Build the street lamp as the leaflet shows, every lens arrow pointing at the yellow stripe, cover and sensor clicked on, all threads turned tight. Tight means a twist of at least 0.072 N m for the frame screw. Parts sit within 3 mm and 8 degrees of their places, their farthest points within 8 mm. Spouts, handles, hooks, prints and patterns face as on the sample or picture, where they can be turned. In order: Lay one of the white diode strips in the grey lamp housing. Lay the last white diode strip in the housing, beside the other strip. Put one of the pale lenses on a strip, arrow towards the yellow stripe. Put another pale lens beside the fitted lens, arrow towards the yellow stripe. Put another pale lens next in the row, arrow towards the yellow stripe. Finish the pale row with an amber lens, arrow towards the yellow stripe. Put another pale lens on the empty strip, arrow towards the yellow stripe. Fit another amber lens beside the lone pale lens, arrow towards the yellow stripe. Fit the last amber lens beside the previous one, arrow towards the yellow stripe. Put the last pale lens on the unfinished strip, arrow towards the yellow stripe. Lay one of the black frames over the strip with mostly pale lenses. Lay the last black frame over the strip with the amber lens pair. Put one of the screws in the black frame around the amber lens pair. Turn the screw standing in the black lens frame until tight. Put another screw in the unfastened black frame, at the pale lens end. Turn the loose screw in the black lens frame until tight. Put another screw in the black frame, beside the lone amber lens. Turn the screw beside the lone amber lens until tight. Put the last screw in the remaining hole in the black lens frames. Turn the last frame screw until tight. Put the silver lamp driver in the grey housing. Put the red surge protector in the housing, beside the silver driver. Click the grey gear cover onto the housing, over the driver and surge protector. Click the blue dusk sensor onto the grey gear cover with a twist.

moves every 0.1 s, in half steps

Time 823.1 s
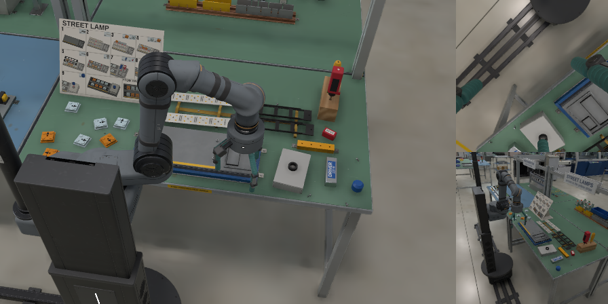C549 R517790480501600500401501514128e460696477

hold
R500504500
R500516500e500516500
R500532500e500534500
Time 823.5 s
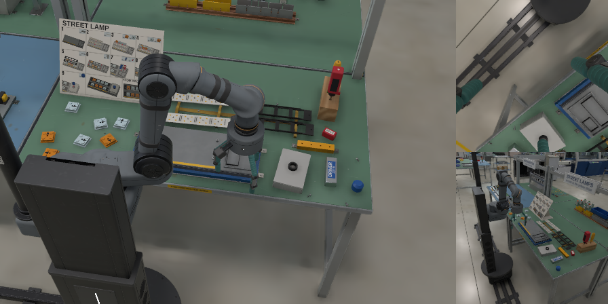C549 R517793480501600500401501514128e461698477

R500544500e500544500
R500552500e503544501
R500552500e503542501
R500544500e500540500
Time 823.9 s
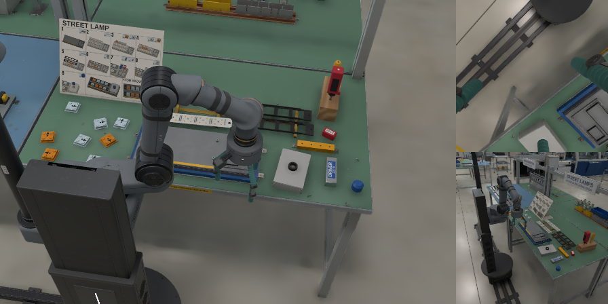C549 R517804480501600500401501514128e461707477

R500536500e497540499
R500540500e500542500
R500542500e500542500
R500542500e500542500
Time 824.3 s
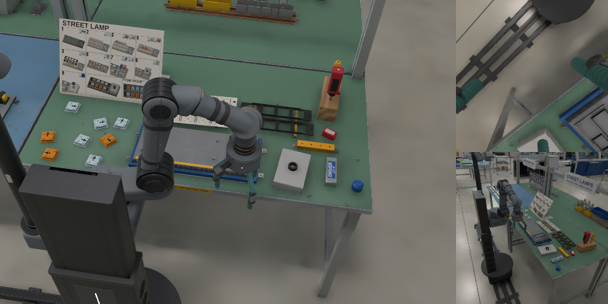C549 R517813480501600500401501514128e461716477

R500534500e496542499
R500520500e496534499
hold
hold
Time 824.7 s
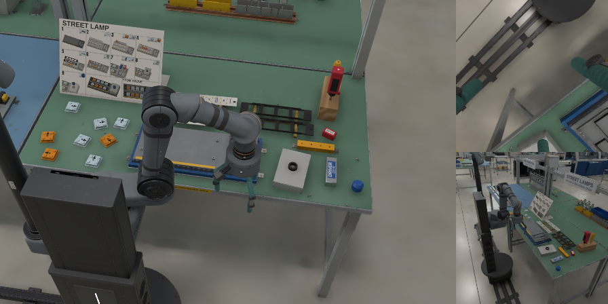C549 R517816480501600500401501514128e460723477

hold
hold
hold
R492498521500502500460
R484496545500506500460
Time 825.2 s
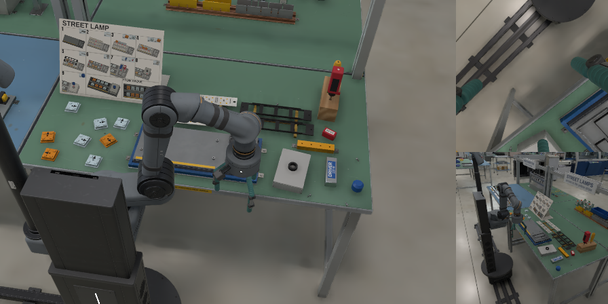C549 R516816482501600500401501515127e460722478

R476496572500508500460
R471496589500510500462
R469494597500510500500
R468494598500512500500
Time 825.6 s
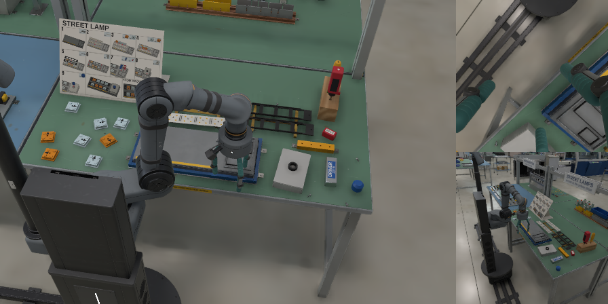C549 R510815500501600500402501522096e455722485

R468494598500512500500
R468492600501510502500
R468492600503510501500
R468494600502512499500
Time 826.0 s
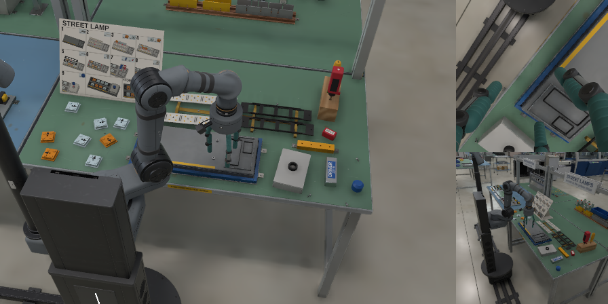C549 R503814522500600500405501530084e453722495

R468494600502512499500
R468494600500512500500
R468494598500512500500
R468494598503510501500
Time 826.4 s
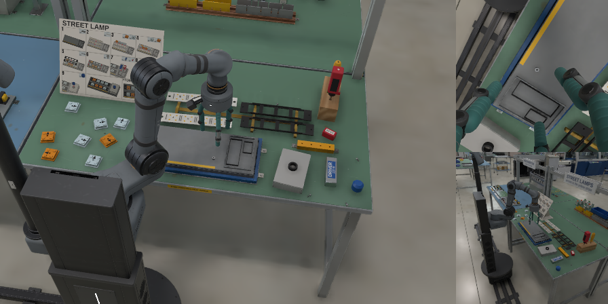C549 R496812544501600499408501539084e452723507

R468494600503510501500
R468492600502512499500
R469494602502512499500
R468494600502510499500
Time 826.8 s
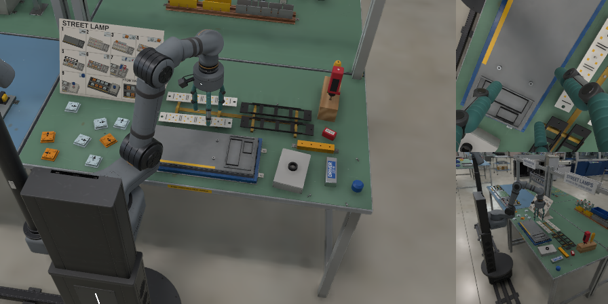C549 R489811566500600499412500547084e452726521

R470494599502510499500
R468494600502512499500
R468496600502512499500
R469504595502510499500
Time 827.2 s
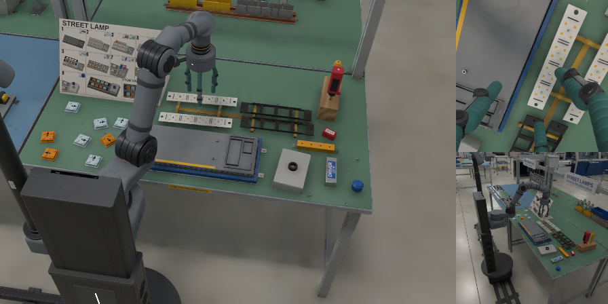C549 R481809588500600499416500555084e452731537

R477522574502508499500
R485540553502506499500
R494554529
R499562511
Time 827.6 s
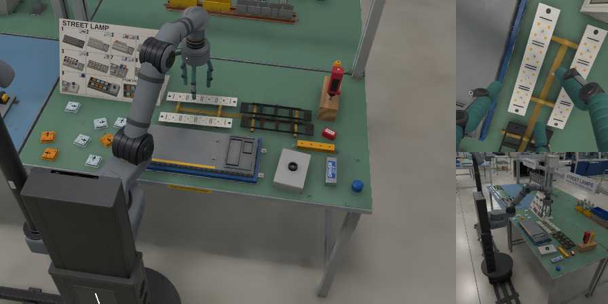C549 R477817600500600499419501559084e451737548

R501564502
R502564499
R501564497
R499564498
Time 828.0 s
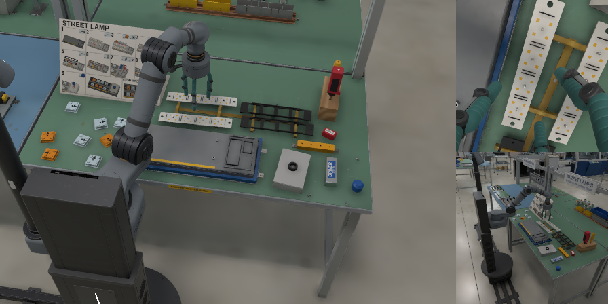C549 R477832600500600500419500559084e452739550

R500562500
R502560499
R502556499
R500548500
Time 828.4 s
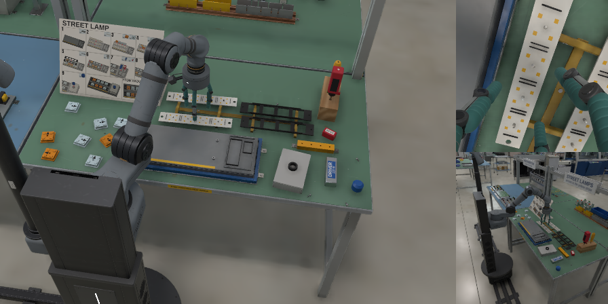C549 R477844600500600500419500559084e454743554

R500526500
R500508500
hold
hold
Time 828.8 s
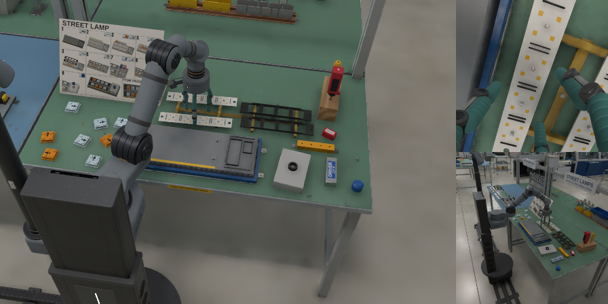C549 R477848600500600500419500559084e455744555

R497512503503500501500
R495522506
R497526503
R498524501
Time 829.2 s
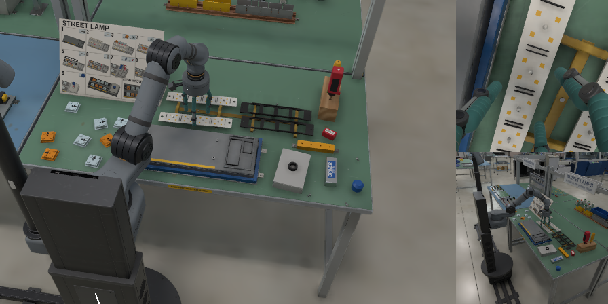C549 R477852601500600501419499559084e455746556

R500516500
hold
hold
R500500500502498499481
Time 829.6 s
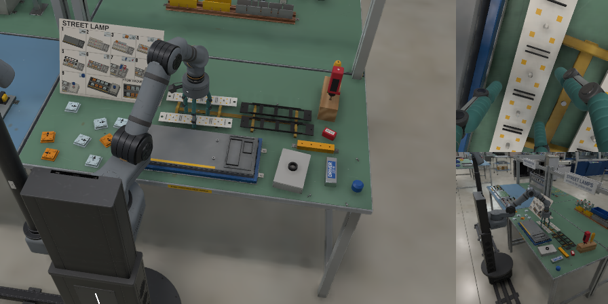C549 R477854601500600501419499559084e455747557

hold
R500500500500500500500
R500498500
hold
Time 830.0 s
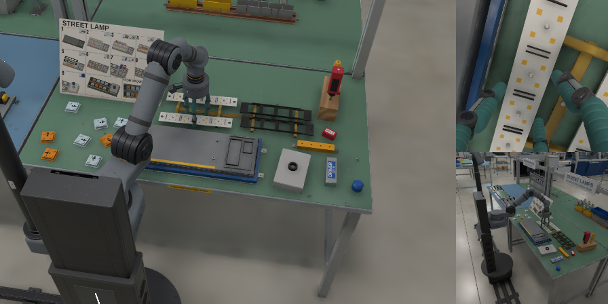C549 R477854601500600502419499558071e455746556

hold
R500496500
R500480500500500500492
R499460498
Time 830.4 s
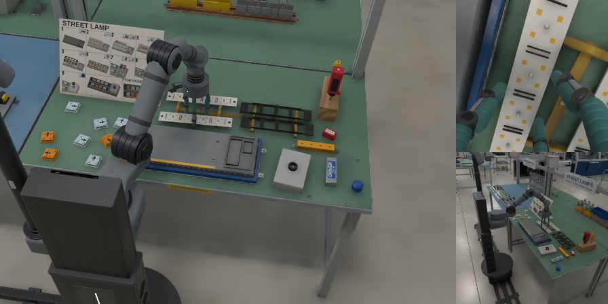C549 R477853601500600502419499558071e455745556

R498440492
R493430483
R483442459498502501500
R473462433498504501500
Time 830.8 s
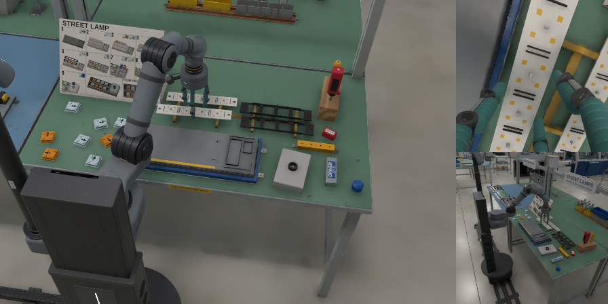C549 R475840597500600502419499559070e451738548

R466482416498504501500
R464496411496504501500
R467510420496504501500
R471522434496504501500
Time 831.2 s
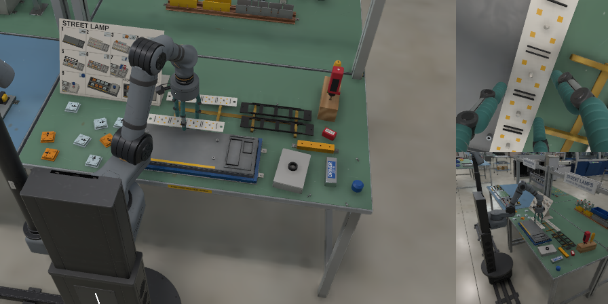C549 R468838579500600502421499561070e446729535

R483532457
R492534480
R498522492
hold
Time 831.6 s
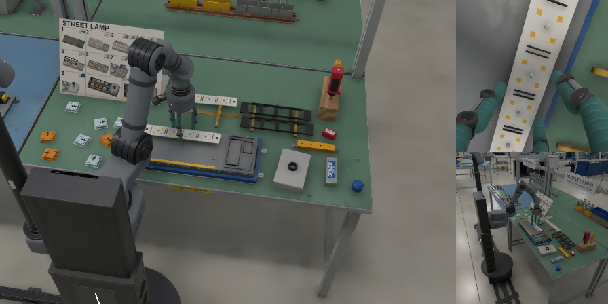C549 R465844573500600500421500562070e445729535

hold
hold
R501500502
R501504502502500499500
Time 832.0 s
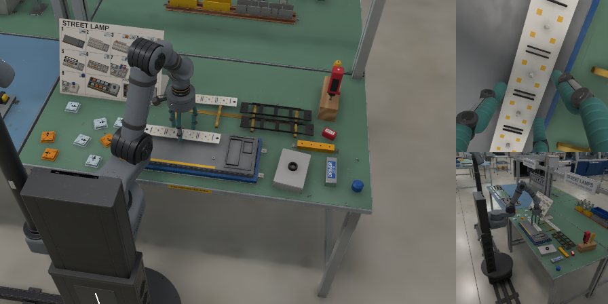C549 R465844573500600500421500562070e445729535

R500506500504500499500
R500506500
R500504500
R500504500
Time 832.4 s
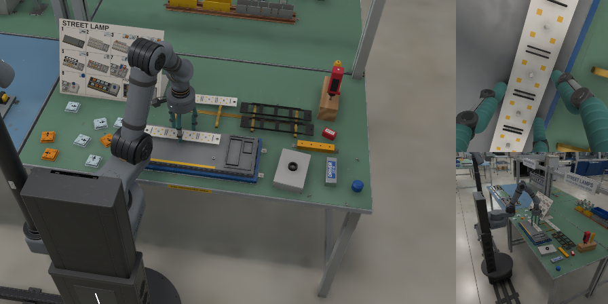C549 R465846573500600502422499562070e446729535

R500506500
R500508500
R500510500
R500498500499500498500
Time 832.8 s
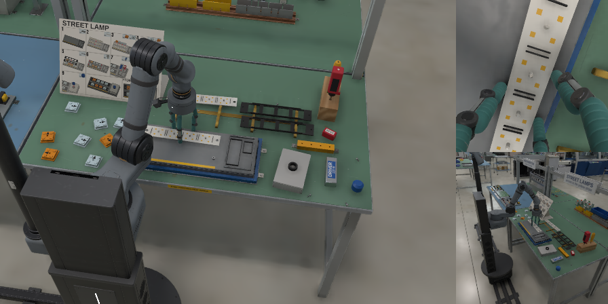C549 R465847573498600502422497562070e447730536

hold
hold
hold
hold
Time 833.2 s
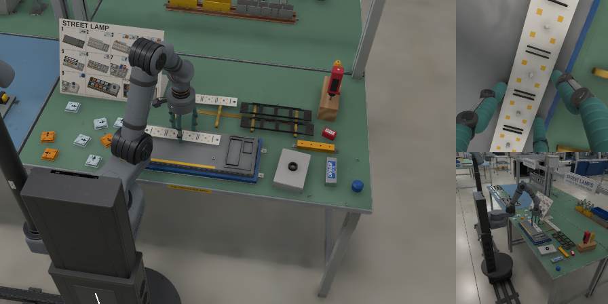C549 R465846573499600502421498562070e446729536

hold
R500498500499500498500
R499496498499500496500
R499496498
hold
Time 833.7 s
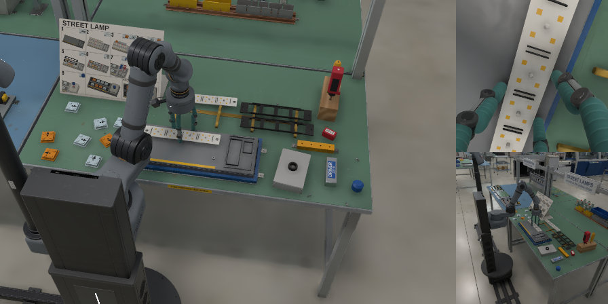C549 R465846573501600502421500562070e445729535

R502502499
R500504500
R500506500
R500506500
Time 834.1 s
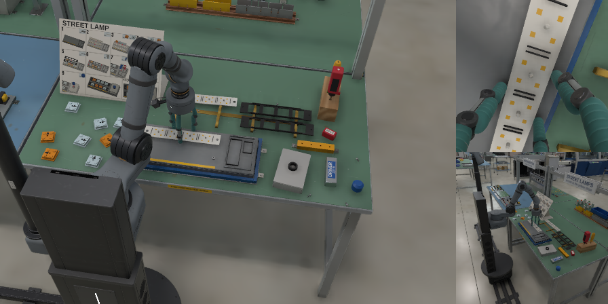C549 R465847573501600502421500562070e446729536

R500506500
hold
hold
hold
R500500500500500500513
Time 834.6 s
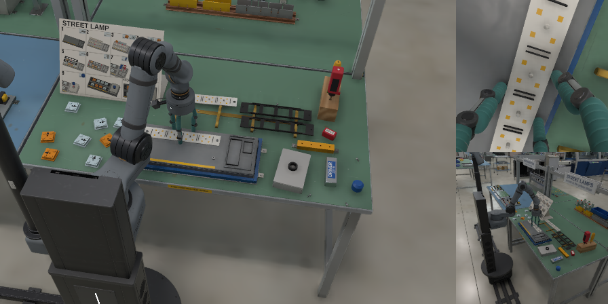C549 R465847573501600502421500562070e446730536

hold
hold
hold
hold
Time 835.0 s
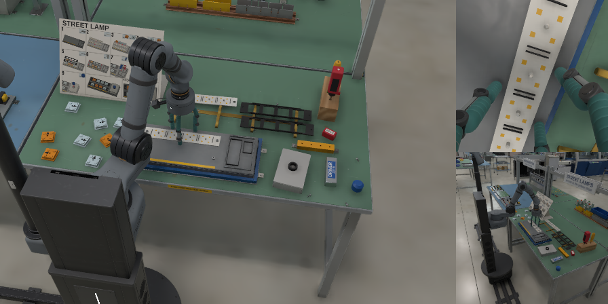C549 R465847573501600501422500562084e446730537

hold
R500492500
R500474500
R503460510500504500500
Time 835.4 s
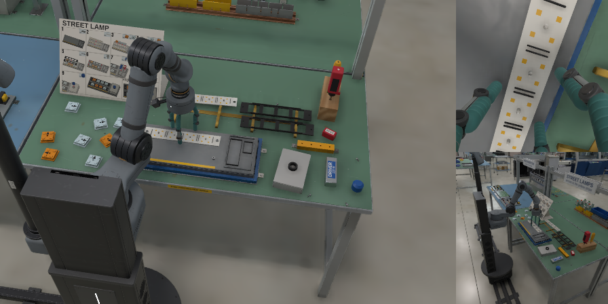C549 R465845573501600502421500562084e445729535

R509456529500516500500
R515466548500526500500
R518484559500532500500
R520498563498534501500
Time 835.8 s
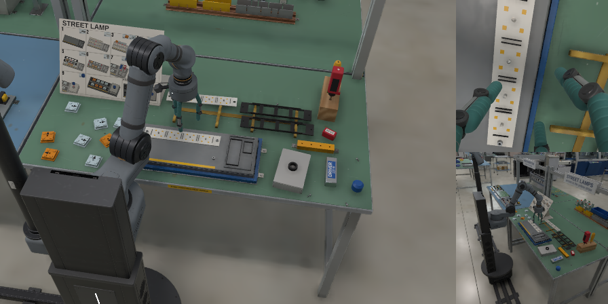C549 R468838582501600501433500574084e445730537

R520502565500536500500
R520500565502536499500
R520500565502534499500
R520500565500534500500
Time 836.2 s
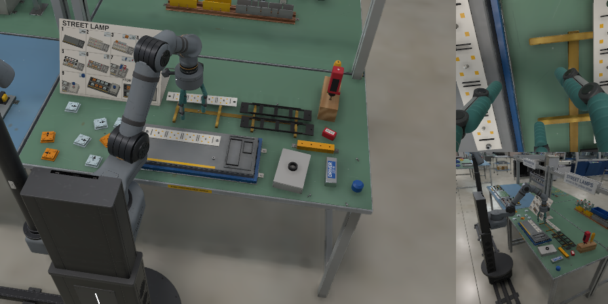C549 R472838596501600501455500589084e448737548

R520500565500534500500
R523500566502536499500
R523500566502536499500
R520500565502534499500
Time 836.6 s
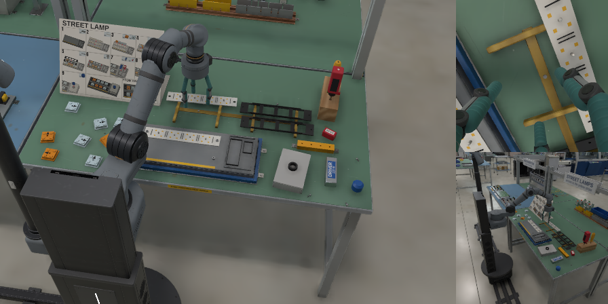C549 R477838610500600499481501598084e452747559

R519504567502534499500
R520512565502532499500
R519528555501526497500
R515538541503520497500
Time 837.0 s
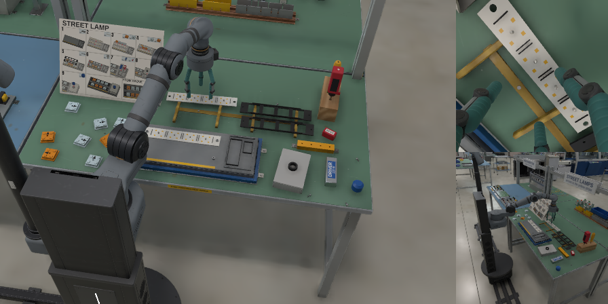C549 R481841622500600499505501600084e456765569

R508542525504510499500
R505536509
R503520503502500499500
hold
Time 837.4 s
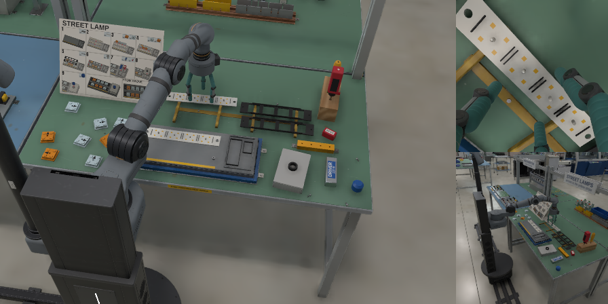C549 R482849625500600500510500600084e457771572

hold
hold
R500510500
R499524498502500499500
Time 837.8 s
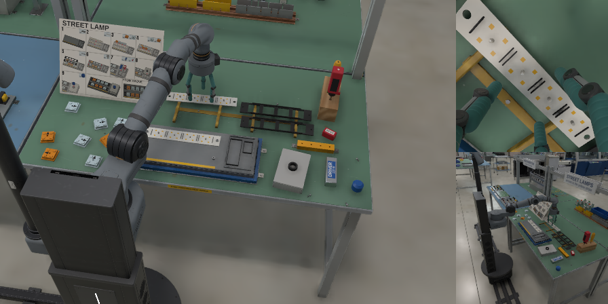C549 R482849625500600501509499600084e457771572

R500528500
R500524500
R500514500
R500506500
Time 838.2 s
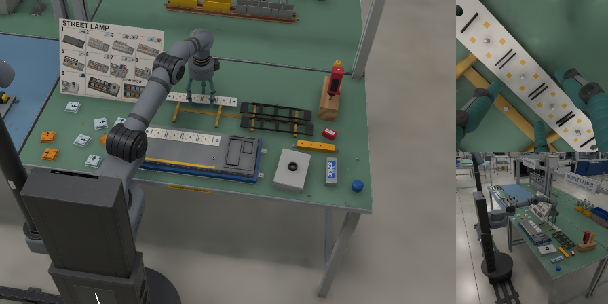C549 R481854625501600501510499600084e456770572

hold
R500500500500498500481
hold
hold
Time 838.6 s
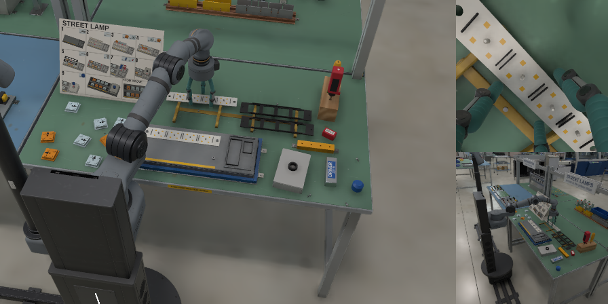C549 R481854625501600501509499600077e456771572

hold
hold
hold
R500496500
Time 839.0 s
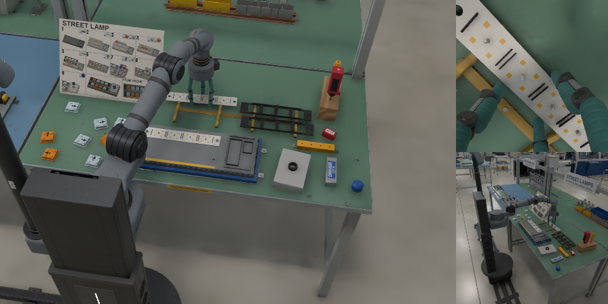C549 R481854625501600501509499600071e456771572

R500478500500500500492
R501454497
R496434489
R495426476500502500500
